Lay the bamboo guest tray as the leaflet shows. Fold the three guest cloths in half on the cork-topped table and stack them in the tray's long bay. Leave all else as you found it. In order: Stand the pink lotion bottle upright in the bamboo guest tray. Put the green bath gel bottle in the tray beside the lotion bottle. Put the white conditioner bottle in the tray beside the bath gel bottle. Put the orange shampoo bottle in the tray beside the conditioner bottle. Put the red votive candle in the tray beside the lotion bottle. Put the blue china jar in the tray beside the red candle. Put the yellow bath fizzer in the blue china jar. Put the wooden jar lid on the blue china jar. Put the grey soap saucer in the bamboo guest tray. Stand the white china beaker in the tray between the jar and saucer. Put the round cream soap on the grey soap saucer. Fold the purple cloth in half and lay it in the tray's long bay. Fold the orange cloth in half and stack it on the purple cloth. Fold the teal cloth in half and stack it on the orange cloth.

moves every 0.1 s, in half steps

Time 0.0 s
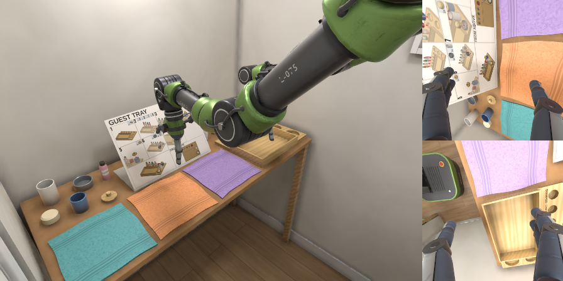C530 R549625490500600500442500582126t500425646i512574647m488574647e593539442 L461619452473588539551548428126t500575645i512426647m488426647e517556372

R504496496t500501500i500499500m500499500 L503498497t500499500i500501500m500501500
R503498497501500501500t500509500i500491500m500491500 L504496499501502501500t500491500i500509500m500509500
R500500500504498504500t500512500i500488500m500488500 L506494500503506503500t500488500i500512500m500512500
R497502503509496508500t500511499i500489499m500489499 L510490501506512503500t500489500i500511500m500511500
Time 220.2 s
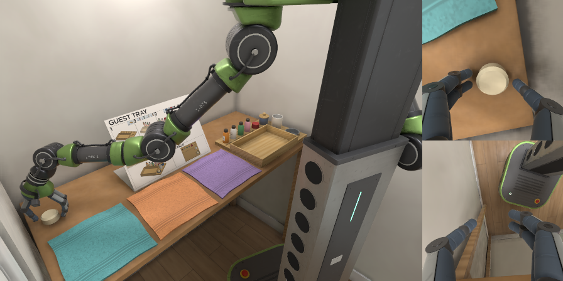C530 R637672492500600500426500433055t500463646i512536647m488536647e643594399 L358662409500600500407500464069t500544645i512457646m488457646e461596420

Li500505500m500505500
Lt500495500i500505500m500505500
Lt500495500i500505500m500505500
Lt500495500i500505500m500505500
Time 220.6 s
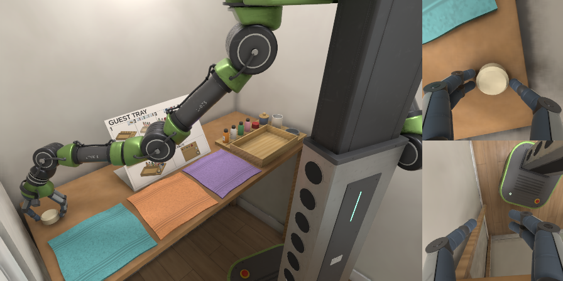C530 R637672492500600500426500432055t500463646i512536647m488536647e643594399 L358662409500600500407500464057t500537645i512463647m488463647e461596420

Lt500495500i500505500m500505500
Lt500495500i500505500m500505500
Lt500495500i500505500m500505500
Lt500501500i500501500m500505500
Lm500505500
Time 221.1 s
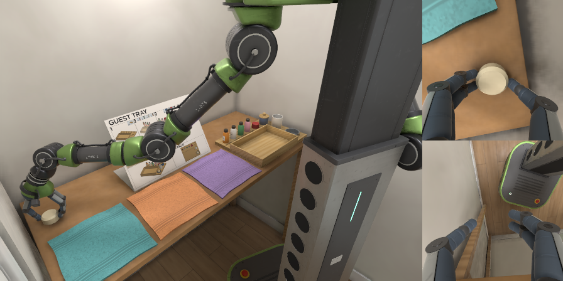C530 R637672492500600500426500432055t500463646i512536647m488536647e643594399 L358662409500600500407500464049t500534645i512467647m488469647e461596420

Lt500496500i500503500m500502500
Lt500490498i500506499m500503499
Lt500487498i500508499m500505499
hold
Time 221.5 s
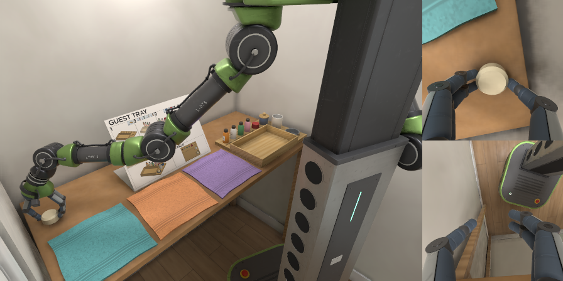C530 R637672492500600500426500433055t500463646i512536647m488536647e643594399 L358662409500600500407500464047t500532645i512467647m488469647e461596420

Li500509498m500507498
Lm500508498
hold
hold
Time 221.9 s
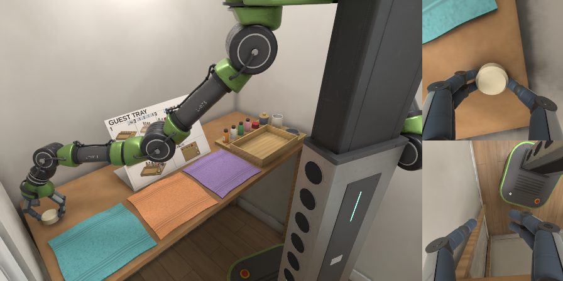C530 R637672492500600500426500433055t500463646i512536647m488536647e643594399 L358662409500600500407500464046t500532645i512467647m488470646e461596420

L503486499
L504476500
L506462501
L508454502
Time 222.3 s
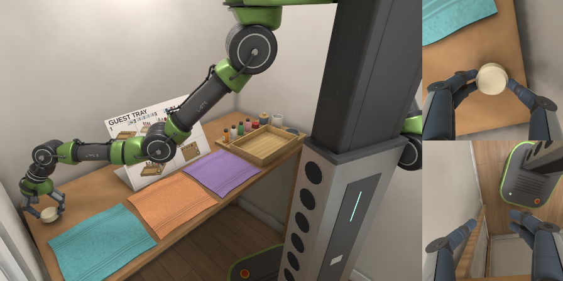C530 R637672492500600500426500432055t500463646i512536647m488536647e643594399 L358659410500600500407500464046t500532645i512467647m488470646e461597420

L508444502
L511436502
L520428505
L533428511
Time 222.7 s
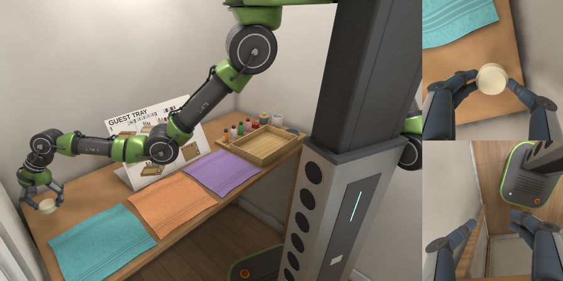C530 R637672492500600500426500433055t500463646i512536647m488536647e643594399 L360649410500600500407500464046t500532645i512467647m488470646e463599420

L554436519501502498500
L574448524501504498500
L593464531
L605474539500504500500
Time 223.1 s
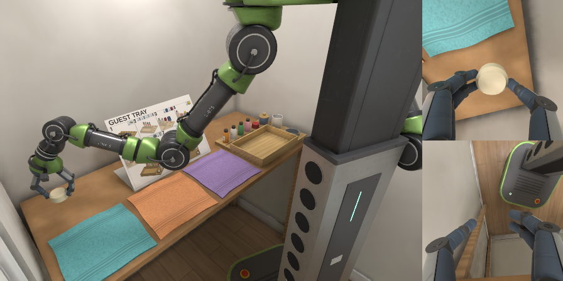C530 R637672492500600500426500433055t500463646i512536647m488536647e643594399 L372641414500600501406500466046t500532645i512467647m488470646e471605421

L613480541500506500500
L617482543
L619482543499506497500
L618482544499506497500
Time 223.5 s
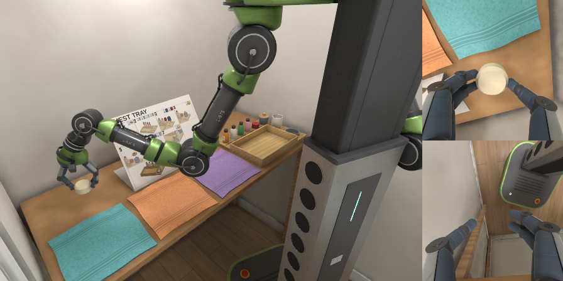C530 R637672492500600500426500433055t500463646i512536647m488536647e644594399 L388638420499600500405499468046t500532645i512467647m488470646e486614424

L618484544499506497500
L618484549500508500500
L616486552500510500500
L614486558501514498500
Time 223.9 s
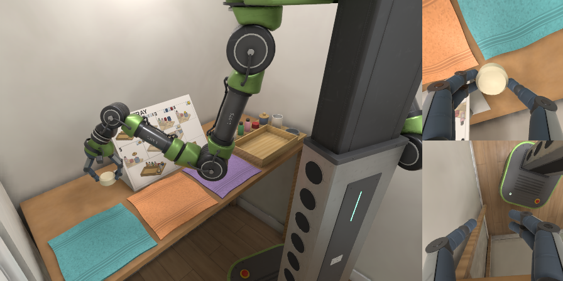C530 R637672492500600500426500432055t500463646i512536647m488536647e644594399 L410635429499600500404499473046t500532645i512467647m488470646e501619425

L611488564501516498500
L608490569501520498500
L603492573501522498500
L601494576501524498500
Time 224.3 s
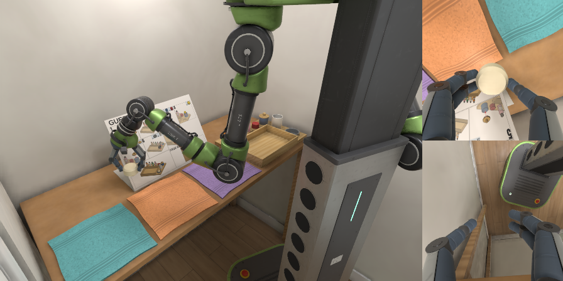C530 R637672492500600500426500432055t500463646i512536647m488536647e644594399 L427634441500600500401500484046t500532645i512467647m488470646e515622425

L599496580501526498500
L597496583500528500500
L594496584500530500500
L593496585501530498500
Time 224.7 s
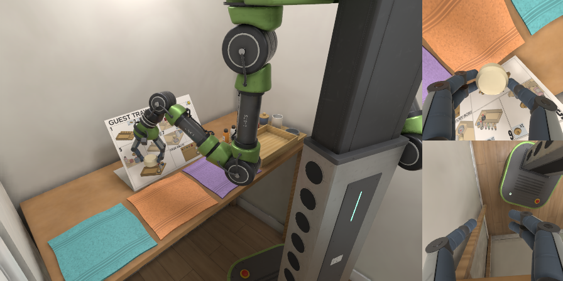C530 R637672492500600500426500433055t500463646i512536647m488536647e644594399 L443633454499600500400499500046t500532645i512467647m488470646e526623423

L593498585501530498500
L594498584501530498500
L595498582501530498500
L597498578501530498500
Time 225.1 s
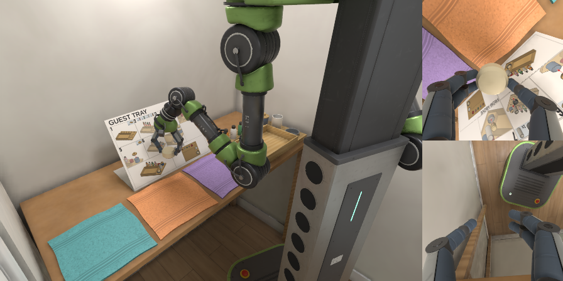C530 R637672492500600500426500432055t500463646i512536647m488536647e644594399 L458633468500600500401500517046t500532645i512467647m488470646e531623418

L600498578501530498500
L602498574501530498500
L604498571501530498500
L606498568501530498500
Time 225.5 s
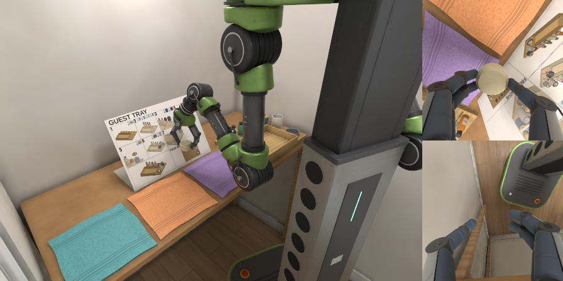C530 R637672492500600500426500432055t500463646i512536647m488536647e644594399 L475633480500600500406500533046t500532645i512467647m488470646e532622414

L607498566501530498500
L609498562501528498500
L611500561501528498500
L612500562501528498500
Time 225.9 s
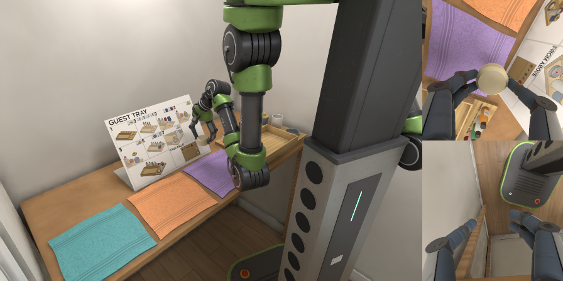C530 R637672492500600500426500432055t500463646i512536647m488536647e644594399 L492633490500600500412500548046t500532645i512467647m488470646e530622412

L613500560501528498500
L613500560501528498500
L613500560501528498500
L612500559501528498500
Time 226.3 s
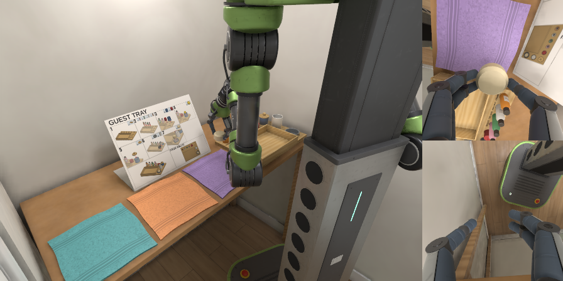C530 R637672492500600500426500432055t500463646i512536647m488536647e644594399 L509633499500600500420500560046t500532645i512467647m488470646e526623415

L612498559501528498500
L612498559501530498500
L613498560501528498500
L613500560501528498500
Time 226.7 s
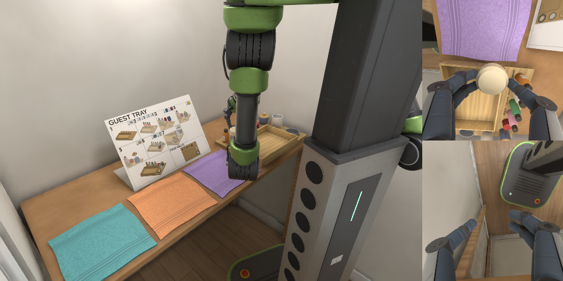C530 R637672492500600500426500432055t500463646i512536647m488536647e644594399 L529633510500600500432500573046t500532645i512467647m488470646e526623424

L612500559500526500500
L612500559500526500500
L612500559501524498500
L612500559501524498500
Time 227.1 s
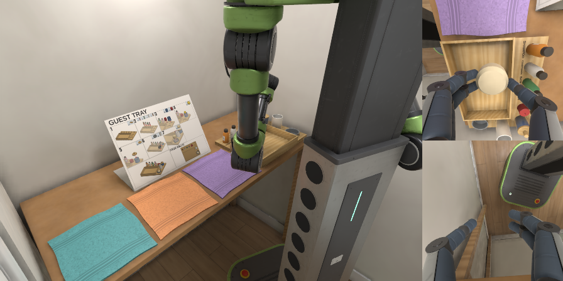C530 R637672492500600500426500432055t500463646i512536647m488536647e644594399 L547633519499600500443500582046t500532645i512467647m488470646e530622435

L610500558499522497500
L609502560499522497500
L609502560501520498500
L609504560501520498500
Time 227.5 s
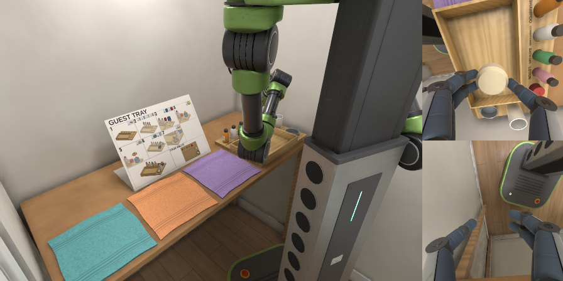C530 R637672492500600500426500432055t500463646i512536647m488536647e644594399 L566634530500600500454500589046t500532645i512467647m488470646e538619446

L609502560501518498500
L609502560501516498500
L609502560501516498500
L607504559501516498500
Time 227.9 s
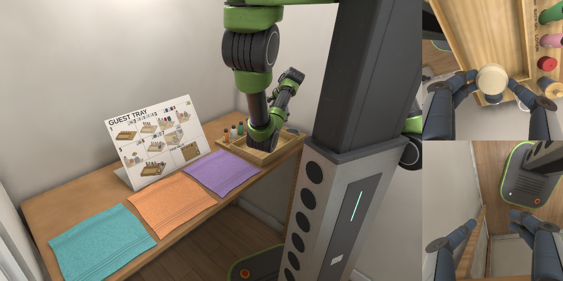C530 R637672492500600500426500432055t500463646i512536647m488536647e644594399 L584634540500600500462500593046t500532645i512467647m488470646e547614456

L604504557501516498500
L598506555501516498500
L587514549501514498500
L577526543501512498500
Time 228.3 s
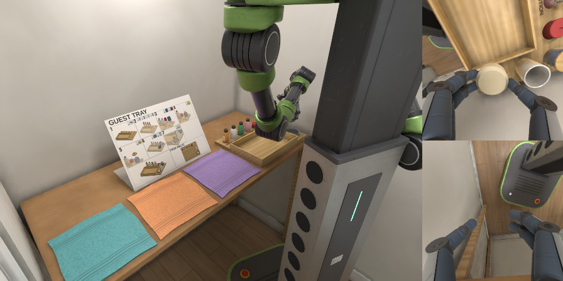C530 R638672492500600500426500432055t500463646i512536647m488536647e644594399 L598636548500600499470501595046t500532645i512467647m488470646e556607465

L560540532503508499500
L544550524503506499500
L527554517
L517554510
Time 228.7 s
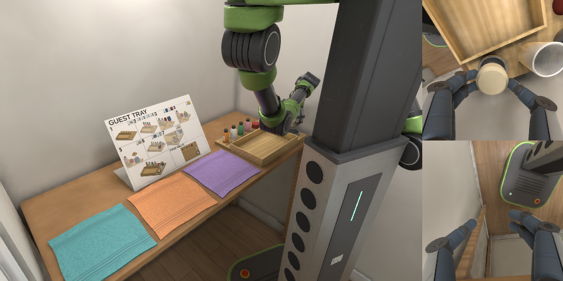C530 R638672492500600500426500432055t500463646i512536647m488536647e644594399 L607644553500600500474500597046t500532645i512467647m488470646e560604468

L509548505
L505542503
L502532501
L502524501
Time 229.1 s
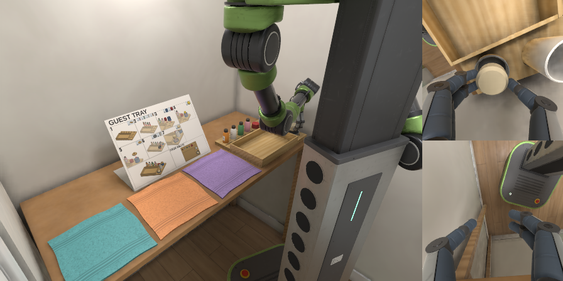C530 R637672492500600500426500432055t500463646i512536647m488536647e644594399 L608651554500600500474500597046t500532645i512467647m488470646e561603468

L500514500
hold
hold
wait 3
L498498496
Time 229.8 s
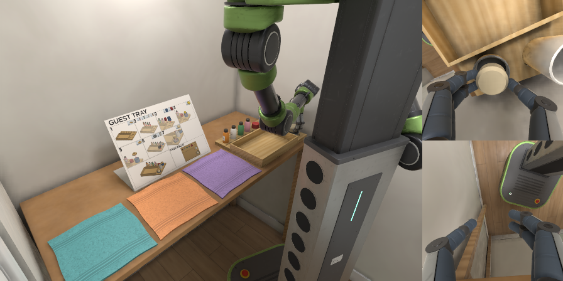C530 R637672492500600500426500432055t500463646i512536647m488536647e644594399 L608653554500600500474500597046t500532645i512467647m488470646e561603468

L496498495
hold
hold
hold
L498500499
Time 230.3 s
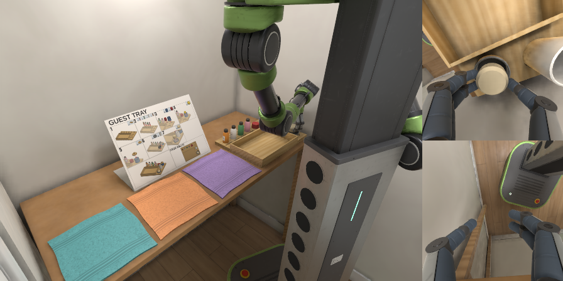C530 R637672492500600500426500432055t500463646i512536647m488536647e644594399 L608653554500600500474500597046t500532645i512467647m488470646e560604468

L498504499
L499506497
L499508497
L499508497
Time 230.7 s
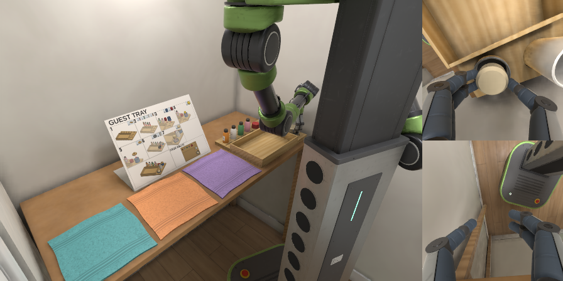C530 R637672492500600500426500432055t500463646i512536647m488536647e644594399 L608654554500600500474500597046t500532645i512467647m488470646e560604468

L499508497
L499506497
L498506499
L498506499
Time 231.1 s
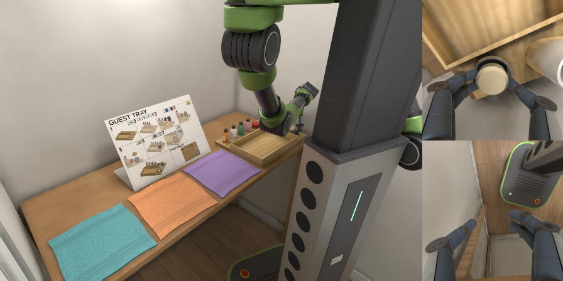C530 R637672492500600500426500432055t500463646i512536647m488536647e644594399 L608655554500600500474500597046t500532645i512467647m488470646e560604468

hold
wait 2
L499500497t500492498i500507499m500505499
Lt500497500i500502500m500502500
Lt500501500i500499500m500499500
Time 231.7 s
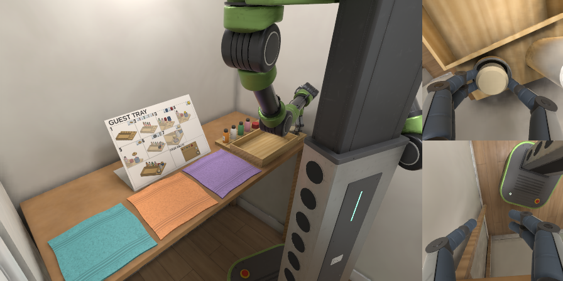C530 R637672492500600500426500432055t500463646i512536647m488536647e644594399 L608656554500600500474500597047t500532645i512467647m488469646e560604468

Lt500502500i500498500m500498500
Lt500503500i500496500m500496500
Lt500504500i500495500m500495500
Lt500505500i500493500m500492500
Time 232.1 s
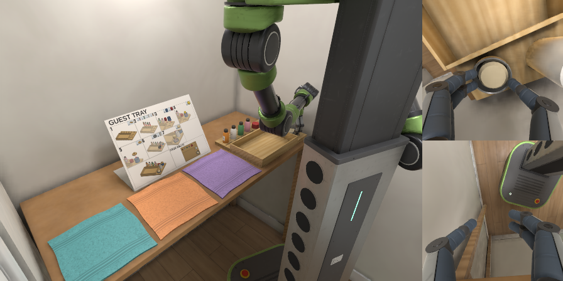C530 R637672492500600500426500432055t500463646i512536647m488536647e644594399 L608656554500600500474500597053t500536646i512465646m488466646e560604468

Li500493500m500492500
Li500494500
Li500499500m500497500
L498498499i500502500m500501500
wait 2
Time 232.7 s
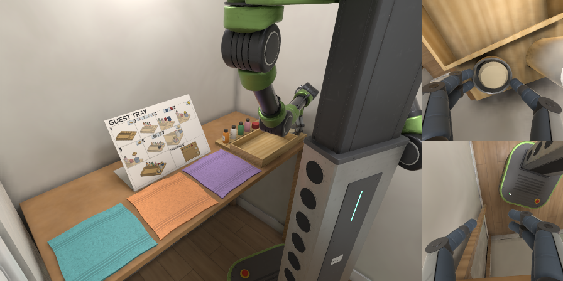C530 R637672492500600500426500432055t500463646i512536647m488536647e644594399 L608656554500600500474500597063t500540645i512460646m488460646e560604468

L498488499
L497476498i500501500m500501500
L498462496
L498452496
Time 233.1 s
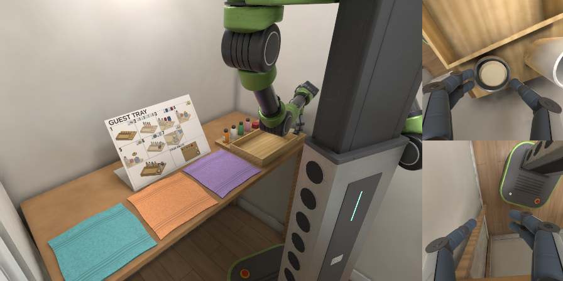C530 R637672492500600500426500432055t500463646i512536647m488536647e644594399 L608654554500600500474500597062t500540645i512460646m488460646e560604468

L498440496
L495432497
L485424491
L471424482500498500500
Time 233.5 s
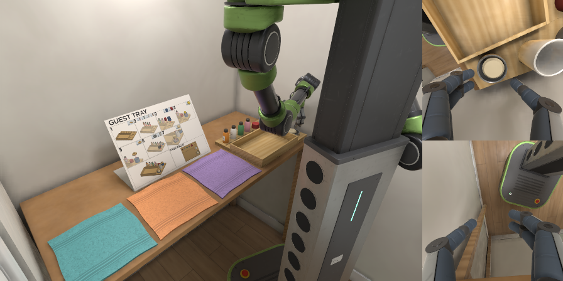C530 R638672492500600500426500432055t500463646i512536647m488536647e644594399 L607643553500600501474499597062t500540645i512461646m488461647e560604468

L446438469500494500500
L424456456497492501500
L405476444497490501500
L396486441497488501500
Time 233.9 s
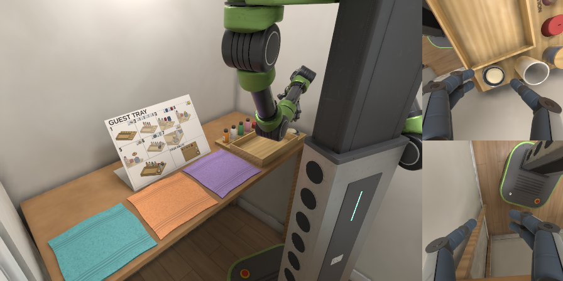C530 R637672492500600500426500432055t500463646i512536647m488536647e644594399 L597635547500600500470500595062t500540645i512461646m488461647e555608464

L391494438499488502500
L391494438499488502500
L391496438499488502500
L391496438500488500500
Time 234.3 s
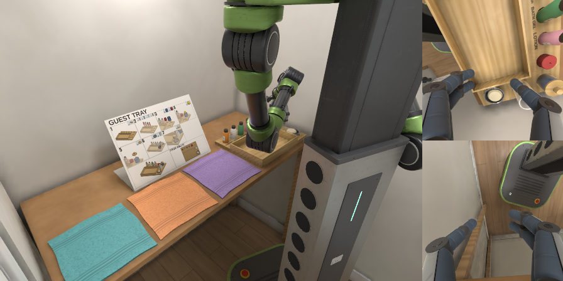C530 R637672492500600500426500433055t500463646i512536647m488536647e644594399 L579634538500600500464500593062t500540645i512461646m488461647e545615454

L389496439500488500500
L387498440499488502500
L387498443499488502500
L387498443499488502500
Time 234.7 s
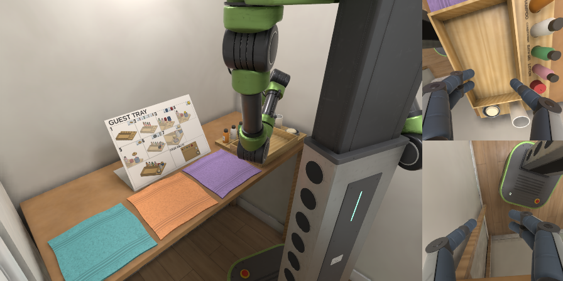C530 R637672492500600500426500433055t500463646i512536647m488536647e644594399 L561633528500600500458500591062t500540645i512461646m488461647e536620444

L386500444499486502500
L385500446499486502500
L386502449499486502500
L388502450500488500500
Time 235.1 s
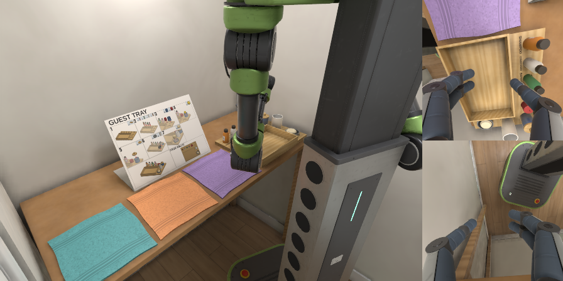C530 R637672492500600500426500432055t500463646i512536647m488536647e644594399 L542633519500600500451500587062t500540645i512461646m488461647e529622434

L391502452500488500500
L394502454499490502500
L403500459499490502500
L411502462499490502500
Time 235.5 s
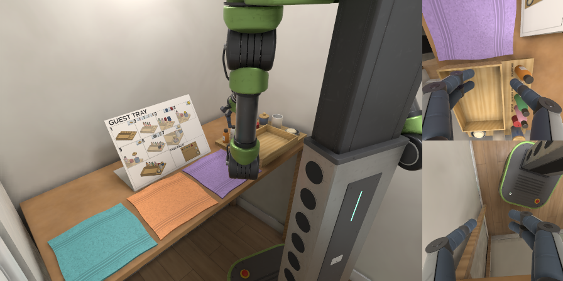C530 R637672492500600500426500432055t500463646i512536647m488536647e644594399 L525634512501600500446501584062t500540645i512461646m488461647e526623424

L422500466499490502500
L430502469499492502500
L440500475502494501500
L450502479502494501500
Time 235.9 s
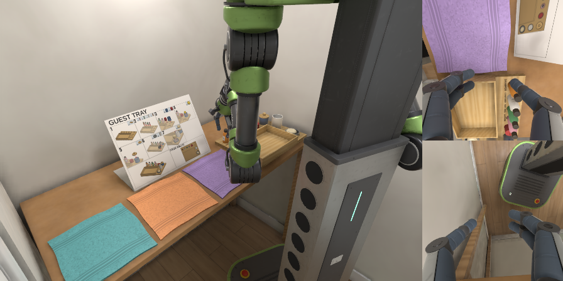C530 R637672492500600500426500432055t500463646i512536647m488536647e644594399 L512634507500600499441501581062t500540645i512461646m488461647e526623419

L459500482
L468500487500496500500
L479500492
hold
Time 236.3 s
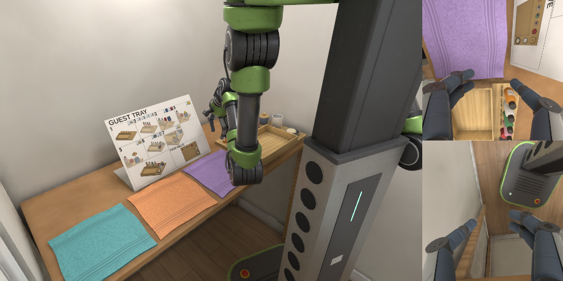C530 R637672492500600500426500432055t500463646i512536647m488536647e644594399 L507634504500600500440500580062t500540645i512461646m488461647e527623417

hold
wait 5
L502502501
hold
hold
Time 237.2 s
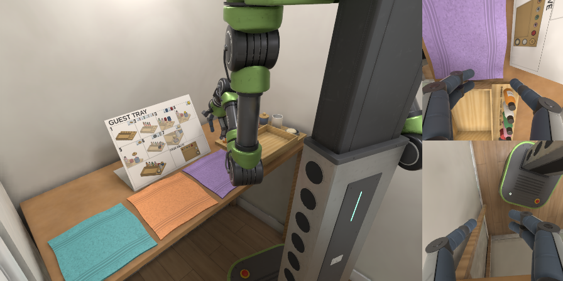C530 R637672492500600500426500432055t500463646i512536647m488536647e644594399 L506634504500600500440500580062t500540645i512461646m488461647e527623417

hold
B500500501
B497496509
B491490524
B484482541
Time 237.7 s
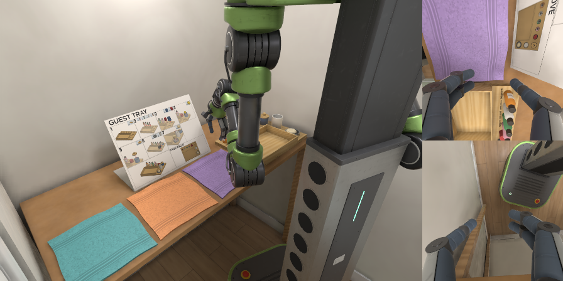C530 R637672493500600500428500430055t500463646i512536647m488536647e647594400 L505635502501600500437501578062t500540645i512461646m488461647e529623415

B479476554
B476471563
B476470567
B476471567
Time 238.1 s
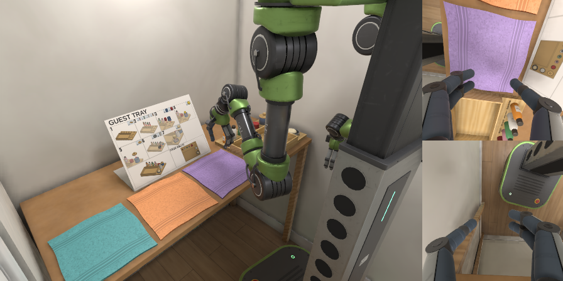C530 R639672497500600500442500418055t500463646i512536647m488536647e665594408 L509634481500600500424500565062t500540645i512461646m488461647e547623401

L497500503 B479474561
B482478550
B487485535
B493492518
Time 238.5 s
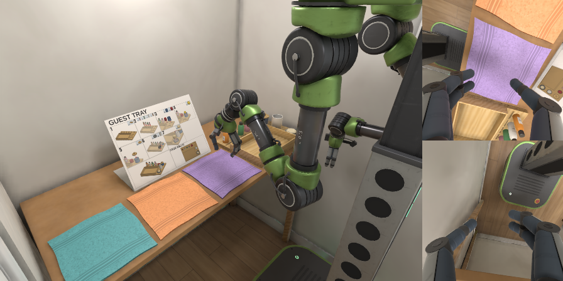C530 R640672501500600500455500410055t500463646i512536647m488536647e679594417 L513634466500600500415500553062t500540645i512461646m488461647e563623392

hold
hold
hold
hold
